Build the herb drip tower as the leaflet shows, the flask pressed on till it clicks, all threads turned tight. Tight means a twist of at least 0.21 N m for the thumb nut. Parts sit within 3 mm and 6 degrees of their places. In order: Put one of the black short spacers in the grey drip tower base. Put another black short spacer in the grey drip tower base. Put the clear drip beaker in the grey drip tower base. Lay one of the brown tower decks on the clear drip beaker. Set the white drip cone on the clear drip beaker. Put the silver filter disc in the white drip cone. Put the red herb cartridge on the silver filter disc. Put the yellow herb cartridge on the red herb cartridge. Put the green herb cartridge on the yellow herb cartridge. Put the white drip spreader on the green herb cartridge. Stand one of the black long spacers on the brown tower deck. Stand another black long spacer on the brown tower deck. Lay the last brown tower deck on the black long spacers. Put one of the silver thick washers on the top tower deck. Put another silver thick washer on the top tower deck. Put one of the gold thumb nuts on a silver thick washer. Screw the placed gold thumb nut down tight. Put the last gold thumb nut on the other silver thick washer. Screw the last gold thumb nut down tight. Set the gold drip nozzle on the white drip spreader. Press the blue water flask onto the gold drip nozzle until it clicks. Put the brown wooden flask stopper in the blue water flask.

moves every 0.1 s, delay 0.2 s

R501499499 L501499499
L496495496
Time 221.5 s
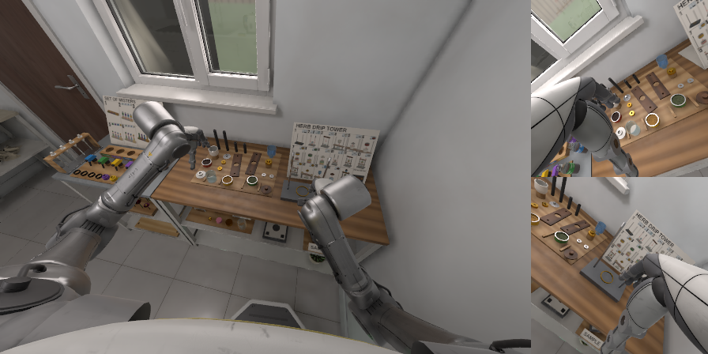C549 R544626329500600500511500599104t509490633i525612635m507613635r489613631e574641256 L442610372500600500489500401104t509510633i525388635m506387635r489387631e388607293 E506549

L487489491
L476484484
L466480479
L459480475
L455482473
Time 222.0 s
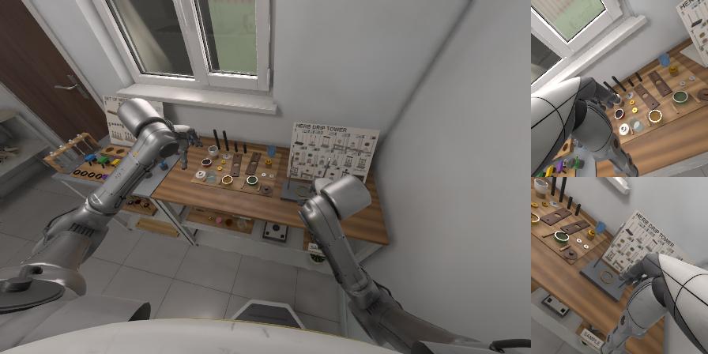C549 R544626329500600500511500599104t509490633i525612635m507613635r489613631e574641256 L430603366500600500489500401104t509510633i525388635m506387635r489387631e382605288 E506549

L454487472
L453491472
L452494472
L452495471e484499459
L454496472
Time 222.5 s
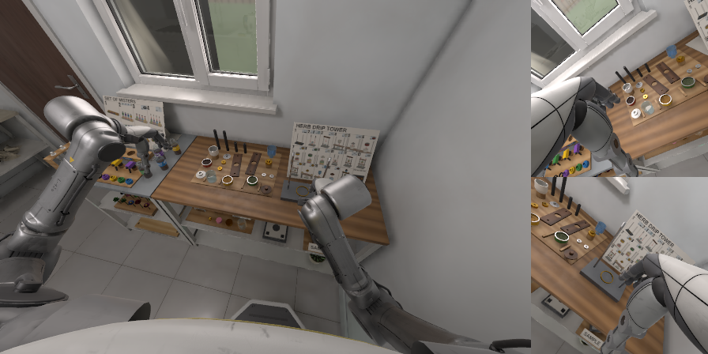C549 R544626329500600500511500599104t509490633i525612635m507613635r489613631e574641256 L409599354501600500489500401104t509510633i525388635m506387635r489387631e368601269 E506549

L458497474
L465497479
L474497484
R501500499 L485498491
L494499496
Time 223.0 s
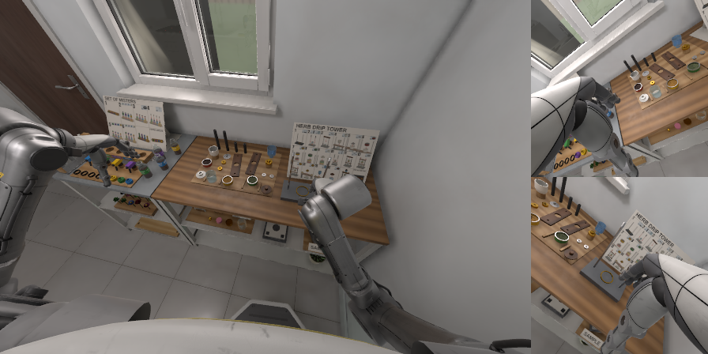C549 R545626329500600500511500599104t509490633i525612635m507613635r489613631e574641256 L389597343501600500489500401104t509510633i525388635m506387635r489387631e364601252 E506549

L499499498500500501500
hold
hold
hold
hold
L502498498
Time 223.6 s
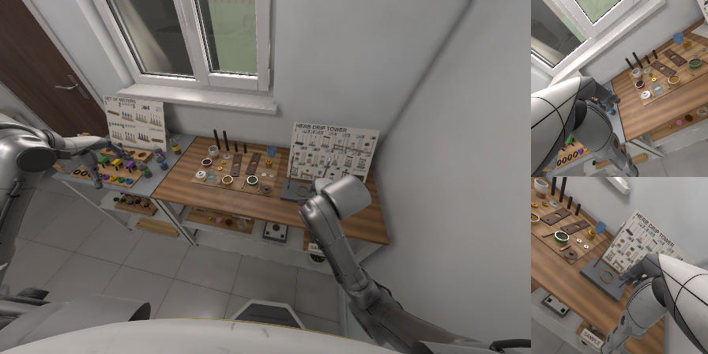C549 R544627329500600500511500599104t509490633i525612635m507613635r489613631e574641256 L387597342500600500489500401104t509510633i525388635m506387635r489387631e364601251 E506549

hold
L502498498
hold
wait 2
B503504503
B507511507
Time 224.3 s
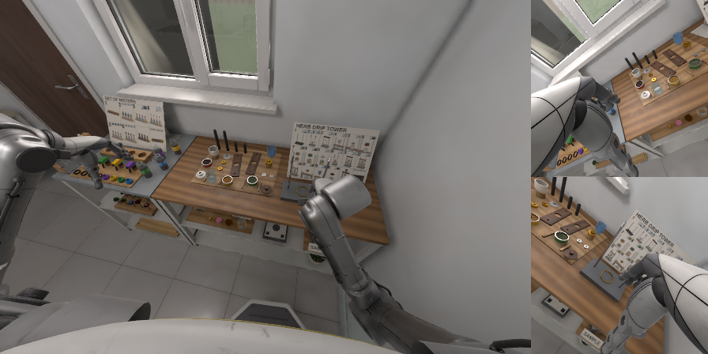C549 R544627329500600500511500599104t509490633i525612635m507613635r489613631e574641256 L387597341500600500489500401104t509510633i525388635m506387635r489387631e364601251 E506549

B511519511
B515526516
B520533521
B523540525
B526546528
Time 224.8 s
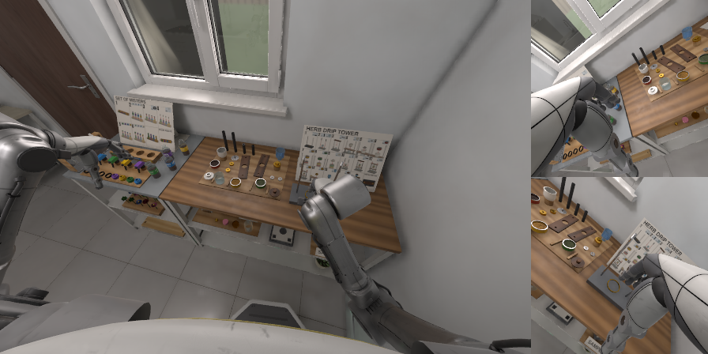C549 R544627329500600500511500599104t509490633i525612635m507613635r489613631e576641255 L387597342500600500489500401104t509510633i525388635m506387635r489387631e365601251 E506549

B529551531
B532556534
B534560536
B536563538
B536564539
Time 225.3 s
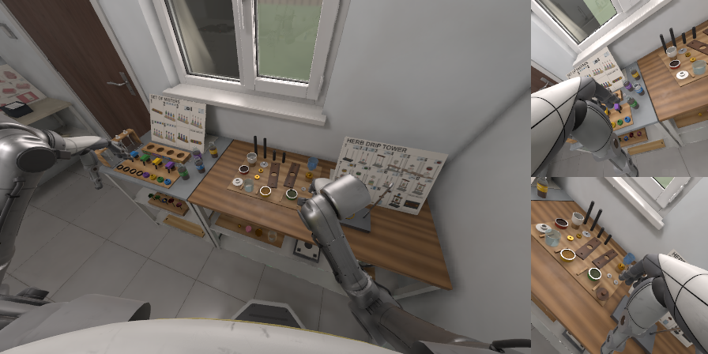C549 R544627329500600500511500599104t509490633i525612635m507613635r489613631e573641257 L387597341500600500489500401104t509510633i525388635m506387635r489387631e363601251 E506549

B537565540
B537565540
B536564539
B535562538
B533559536
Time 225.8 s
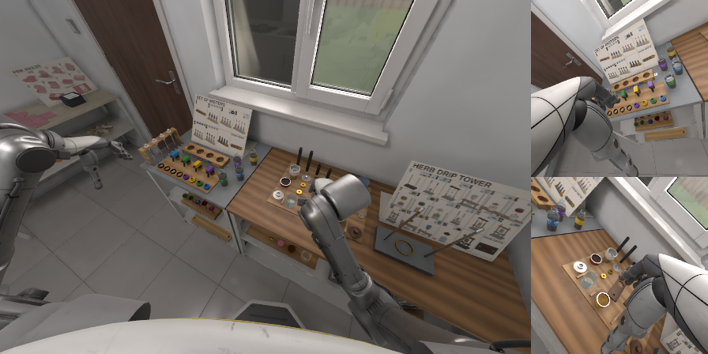C549 R544627329500600500511500599104t509490633i525612635m507613635r489613631e577641253 L387597341500600500489500401104t509510633i525388635m506387635r489387631e367601250 E506549

B531555534
B529550531
B526545528
B522538523
B519531519
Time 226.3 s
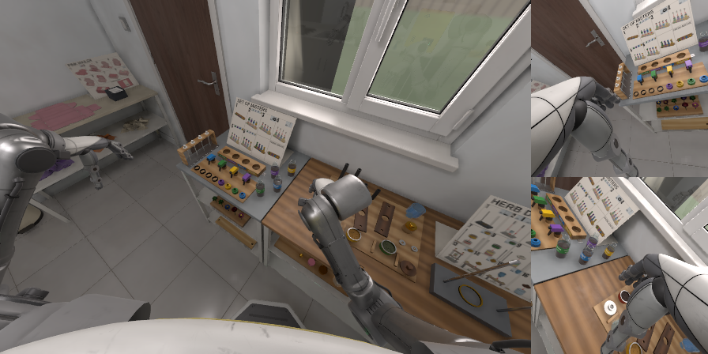C549 R545627329500600500511500599104t509490633i525612635m507613635r489613631e577641253 L388597341500600500489500401104t509510633i525388635m506387635r489387631e366601250 E506549

B515525515
B510518511
B505509506
hold
hold
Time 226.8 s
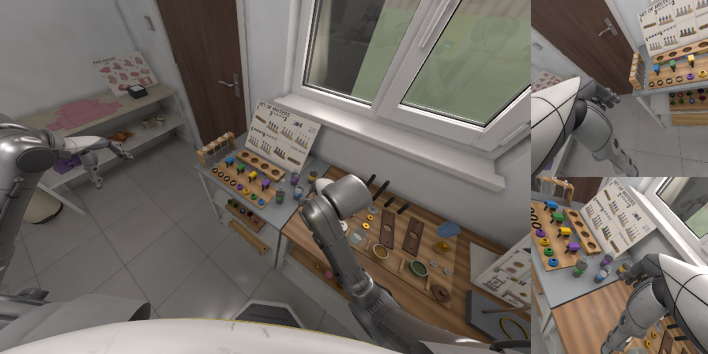C549 R545626329500600500511500599104t509490633i525612635m507613635r489613631e576641255 L388597341500600500489500401104t509510633i525388635m506387635r489387631e365601250 E506549

hold
hold
hold
hold
hold
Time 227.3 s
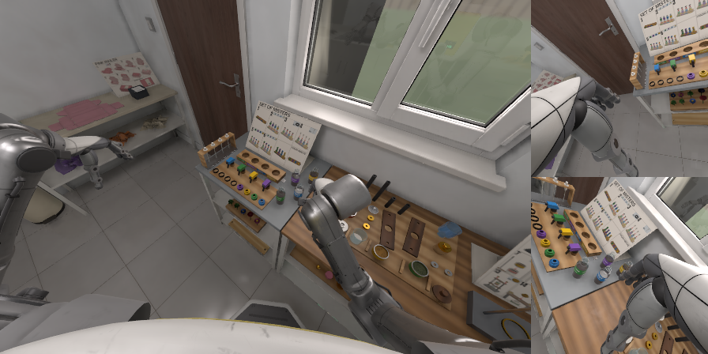C549 R544627329500600500511500599104t509490633i525612635m507613635r489613631e574641256 L387597341500600500489500401104t509510633i525388635m506387635r489387631e364601251 E506549

hold
hold
hold
E498500
E485499
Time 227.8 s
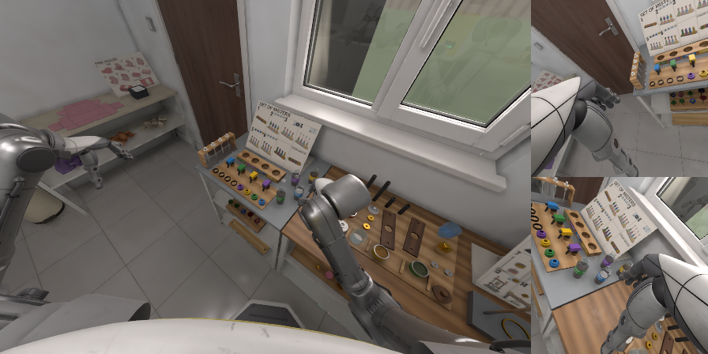C549 R544627329500600500511500599104t509490633i525612635m507613635r489613631e574641256 L387597341500600500489500401104t509510633i525388635m506387635r489387631e364601251 E506549

E459497
E425495
E392493
E365491
E348490
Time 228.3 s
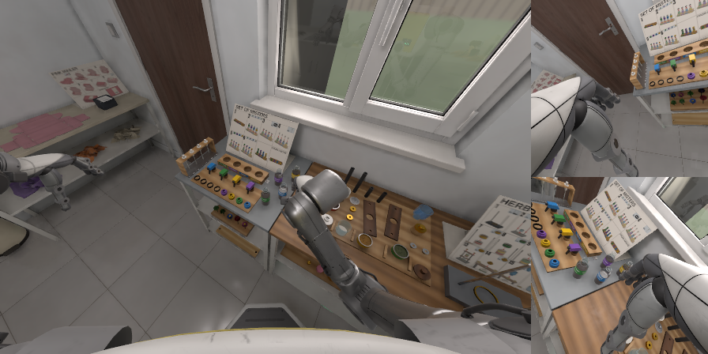C548 R519627336500600500487500599104t509490633i525612635m507613635r489613631e565641272 L364597310500600500513500401104t509510633i525388635m506387635r489387631e362601217 E492548

E342490
E348491
E366492
E394493
E430495
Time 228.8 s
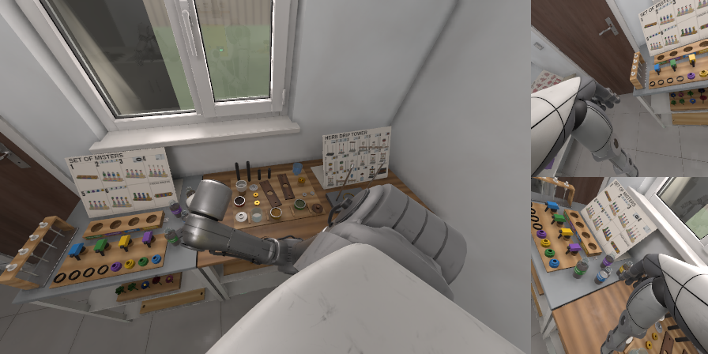C545 R433628312500600500418500557104t509490633i525612635m507613635r489613631e512642303 L349599179500600500582500443104t509510633i525388635m506387635r489387631e418602115 E444545

hold
hold
hold
hold
hold
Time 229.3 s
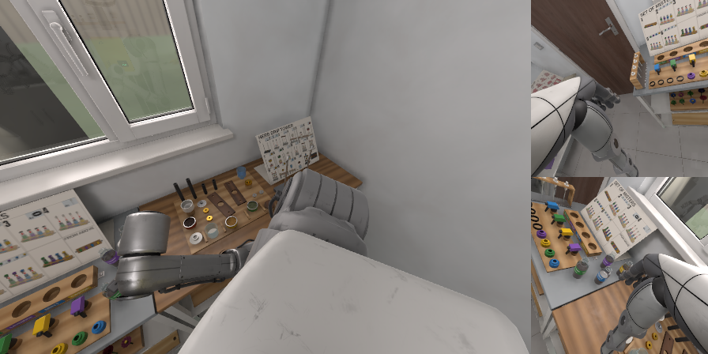C544 R419628297500600500409500541104t509490633i525612635m507613635r489613631e498643304 L360599151500600500591500459104t509510633i525388635m506387635r489387631e439603101 E434544

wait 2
Ri499500500m500498500
Ri497500500m499479498r499489501
Ri494500500m498453484r499455493
Ri493500500m500443458r500438468
Rm501461455r501450444
Rm502485470r502479452
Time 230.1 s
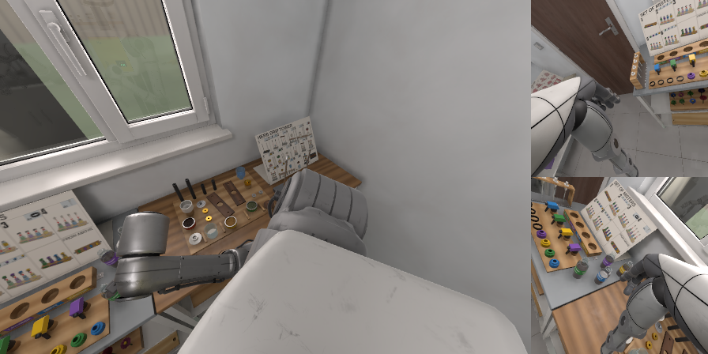C544 R419628297500600500409500541081t509490633i519612634m505562615r487564620e498643304 L360599151500600500591500459104t509510633i525388635m506387635r489387631e439603101 E434544

Rm501497489
Rm500499494r500500493
Rm500500495
R501501503
R500505512499502500500e504499508
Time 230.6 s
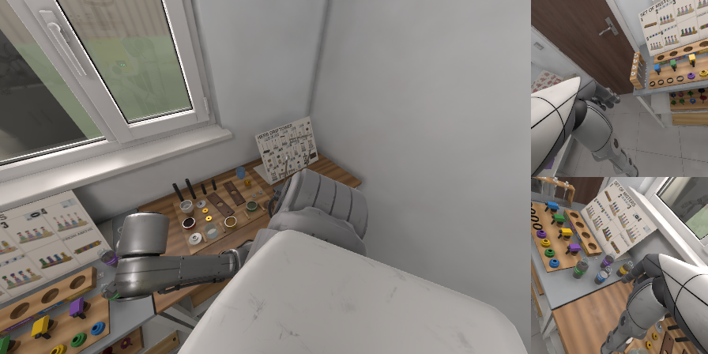C544 R419628297500600500409500541072t509490633i517611635m506547582r489543572e498643304 L360599151500600500591500459104t509510633i525388635m506387635r489387631e439603101 E434544

R499512528497504499500e511498519
R498520547496507499500e520496531
R500525566494510499500e529493542
R505524584492514501500e537488551
R512518599490517503500e544482556
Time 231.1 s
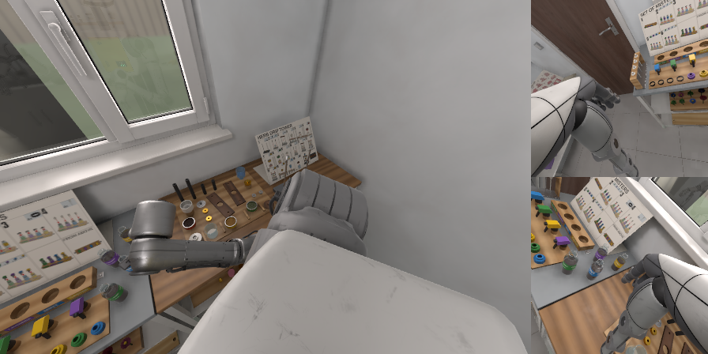C544 R418636315502600494413505549073t509490633i517611635m507547580r489543572e505641315 L360599151500600500591500459104t509510633i525388635m506387635r489387631e439603102 E434544

R521509611490518506500e549475558
R531496619491519508500e552468556
R538480619492519510500e550463551
R540465610494517512500e546459545
R537456594496515514500e540461536
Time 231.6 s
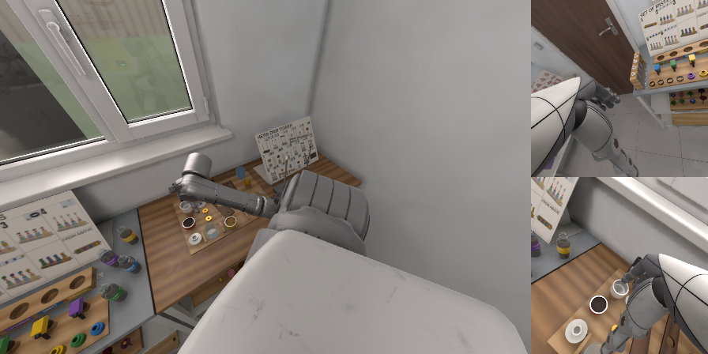C544 R431636374487596477433508574073t509490633i517610635m507547580r489543572e529627343 L360599151500600500591500459104t509510633i525388635m506387635r489387631e439603101 E434544

R531454575498513513500e532465528
R524459553499509511500e522473519
R515472531500505507500e513484511
R507487512e505494504
R502496503501502501500e501499501
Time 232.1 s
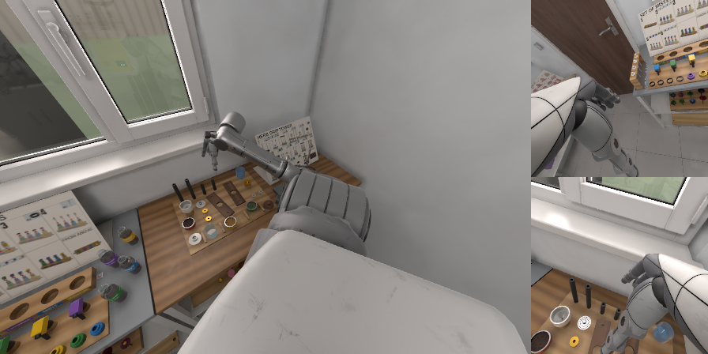C544 R441618403467591477444501583073t509490633i517610635m507547580r489543572e543611356 L360599151500600500591500459104t509510633i525388635m506387635r489387631e439603101 E434544

hold
hold
hold
hold
hold
R502499499
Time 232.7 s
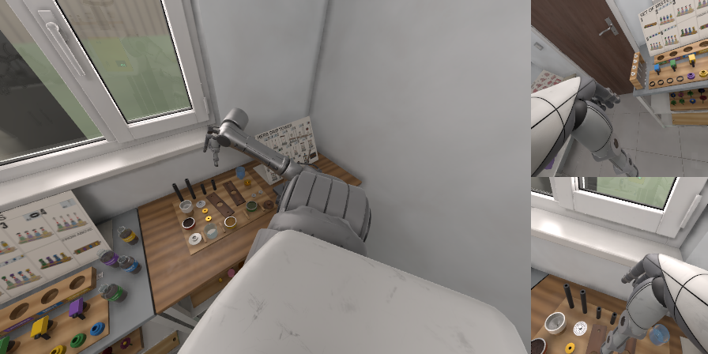C544 R442618404466591478445500584073t509490633i517610635m507547580r489543572e544611356 L360599151500600500591500459104t509510633i525388635m506387635r489387631e439603101 E434544

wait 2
R501499499
hold
R501495499t501505501i500497501
R501485499t501508501i499493501
R501488499t502510500i500491500
R502511498500499500500t502510500i500491500
